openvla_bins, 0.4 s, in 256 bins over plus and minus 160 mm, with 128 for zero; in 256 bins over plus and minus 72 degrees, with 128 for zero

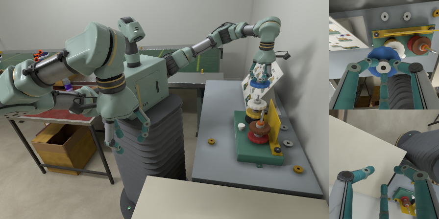R -97 78 512, 10 83 54, 34 -54 77, 52, tips 0 -34 146, 30 17 146, -29 17 146. L 473 -150 980, 10 84 54, 20 52 -83, 28, tips 0 21 146, 19 -12 146, -20 -11 146. Base. Camera 736, -10 -84 -54

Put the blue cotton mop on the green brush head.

128 128 128 128 128 128 92 128 128 128 128 128 128 128 128 128 128 128 128 128 128 128 24 128 128 128 128 128 128 128 128 128 129 127 116
